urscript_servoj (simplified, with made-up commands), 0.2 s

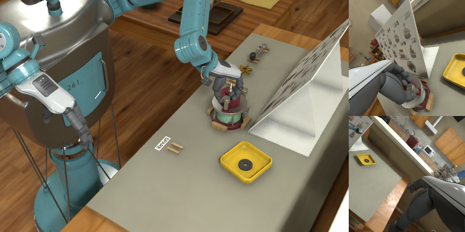R joints 141 69 -82 118 -85 98 -130, 433 -306 315, 0 0 -100, 100 0 0, 96, tips 15 -12 123, 21 106 124, 4 106 125. L joints 128 17 -115 90 85 -96 125, 577 154 135, 1 0 -100, -52 -85 -1, 25, tips 15 -27 124, 24 -66 125, 6 -67 125. Torso joints 221. Base. Camera 993 -702 944, -42 60 -68, 83 55 -3
right: servoj([2.4638, 1.2045, -1.4393, 2.0670, -1.4766, 1.7148, -2.2721])
right: rq_move(0)
right: set_thumb([0.015, -0.012, 0.123])
right: set_index([0.021, 0.106, 0.124])
right: set_middle([0.004, 0.106, 0.125])
left: servoj([2.2337, 0.3026, -2.0024, 1.5689, 1.4758, -1.6756, 2.1746])
left: rq_move(189)
left: set_thumb([0.015, -0.027, 0.124])
left: set_index([0.024, -0.066, 0.125])
left: set_middle([0.006, -0.067, 0.125])
set_torso([0.221])
set_base([0.000, 0.000, 0.0000])

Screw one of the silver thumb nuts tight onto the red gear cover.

right: servoj([2.4636, 1.2054, -1.4392, 2.0670, -1.4761, 1.7140, -2.2723])
left: servoj([2.2223, 0.2756, -1.9992, 1.5274, 1.5019, -1.7107, 2.2115])
left: rq_move(190)
left: set_thumb([0.015, -0.028, 0.124])
left: set_middle([0.006, -0.067, 0.126])
